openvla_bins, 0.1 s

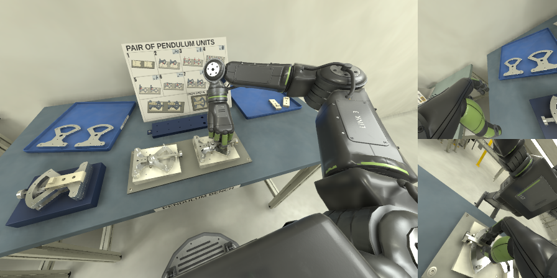R 46 11 484, -5 71 70, 19 70 -69, 3, tips 15 37 125, 24 55 127, 7 57 126, -10 42 56, -22 41 51. L -584 52 261, 0 67 74, 57 61 -55, 80, tips 15 1 124, 24 -95 125, 7 -94 125, -10 -40 66, -22 -39 60. Base. Camera 408, 0 -68 -74

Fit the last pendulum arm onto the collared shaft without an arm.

128 128 128 128 128 128 0 128 123 130 129 132 129 128 131 129 128 128 128 128 128 128 128 128 128 128 128 128 214 128 128 128 128 128 128 128 128 128 128 128 128 128 128 128 128 128 128
